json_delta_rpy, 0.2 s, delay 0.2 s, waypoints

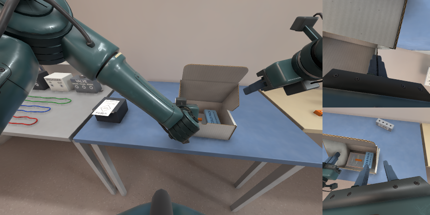R 422 -278 1089, 66 0 -75, 19 -97 16, 41. L 507 -72 970, 93 -9 -36, 10 100 0, 2. Base. Head 0 37. Camera 116 0 1250, 80 0 -60, 0 -100 0

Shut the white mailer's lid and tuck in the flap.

{"right": {"position": {"x": -8.9, "y": 1.9, "z": 44.3}, "rotation": {"roll": -6.1, "pitch": 7.5, "yaw": 13.1}, "grip": 0.43}, "left": {"position": {"x": -0.3, "y": 0.0, "z": 0.2}, "rotation": {"roll": 0.4, "pitch": -0.6, "yaw": 0.3}, "grip": 0.00}, "base": {"forward": -0.6, "left": 0.7, "turn_left": 0.0}}
